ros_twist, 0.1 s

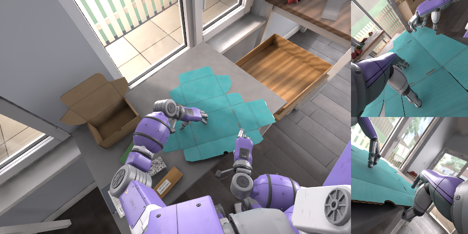R 332 -72 18, 50 -27 -82, 72 -40 57, 33, tips 16 14 109, 16 79 109, 6 44 75, -10 41 66. L 463 97 19, 2 3 -100, 0 100 3, 96, tips 15 12 123, 21 -106 124, 4 -107 125, -13 -107 122. Base. Camera 129 151 795, 46 2 -89, -23 -96 -14

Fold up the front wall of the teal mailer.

right_twist: {linear: {x: 0.027, y: 0.012, z: 0.035}, angular: {x: 0.15, y: 0.30, z: 0.36}}
right_gripper: {position: 0.032}
right_thumb: {thumb_x: 0.000, thumb_y: 0.000, thumb_z: 0.000}
right_index: {index_x: 0.000, index_y: 0.000, index_z: 0.000}
right_middle: {middle_x: 0.000, middle_y: 0.000, middle_z: 0.000}
right_ring: {ring_x: 0.000, ring_y: 0.000, ring_z: 0.000}
left_twist: {linear: {x: 0.000, y: 0.000, z: 0.000}, angular: {x: 0.00, y: 0.00, z: 0.00}}
left_gripper: {position: 0.096}
left_thumb: {thumb_x: 0.000, thumb_y: 0.000, thumb_z: 0.000}
left_index: {index_x: 0.000, index_y: 0.000, index_z: 0.000}
left_middle: {middle_x: -0.002, middle_y: 0.010, middle_z: -0.002}
left_ring: {ring_x: 0.000, ring_y: 0.000, ring_z: 0.000}
cmd_vel: {linear: {x: 0.000, y: 0.000}, angular: {z: 0.00}}
